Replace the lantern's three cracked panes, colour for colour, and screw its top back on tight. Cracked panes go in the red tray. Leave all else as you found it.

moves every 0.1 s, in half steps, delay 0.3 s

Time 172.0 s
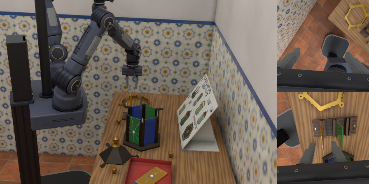C525 R496714713500600499600500496040e460604666 L442647796500600500552500414110e370596765

hold
R500500496
R499500494
hold
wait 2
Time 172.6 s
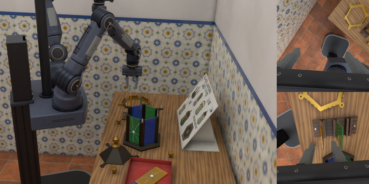C525 R496714712500600500600500496040e460604666 L442647796500600500552500414110e370596765

R499522498499500498483
R499546498499500498482e511516528
R499554498500500500500e515522531
R500546500
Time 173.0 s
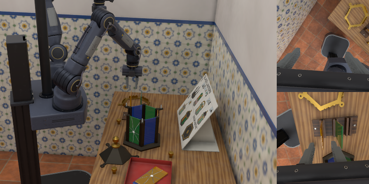C525 R496714712500600500600500496040e460604665 L442647796500600500552500414110e370596765

R499542498
R498538496
R499522498
hold
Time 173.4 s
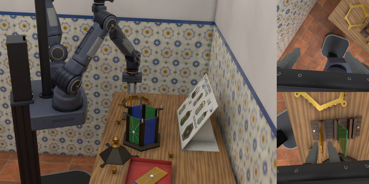C525 R497725712500600500600500496022e463608671 L442647796500600500552500414110e371596765

hold
R496498497500500500478
hold
R499498498
hold
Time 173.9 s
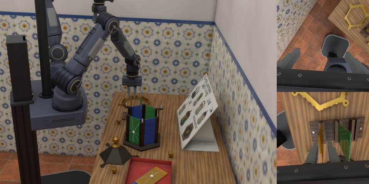C525 R497729712500600500600500496022e465610673 L442647796500600500552500414110e370596765

hold
hold
hold
hold
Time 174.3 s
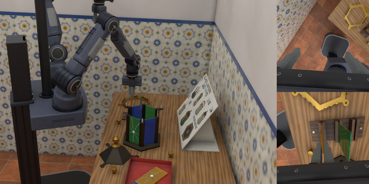C525 R497729712500600499600500496004e465610673 L442647796500600500552500414110e370596765

R499472498
R499444498
R499422498
R498414492
R497408470
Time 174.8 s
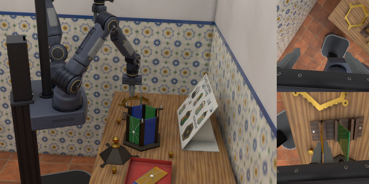C525 R497726712500600499600500495004e464610672 L442647796500600500552500414110e371596765

R495402445
R494400420
R494404410
R495408402
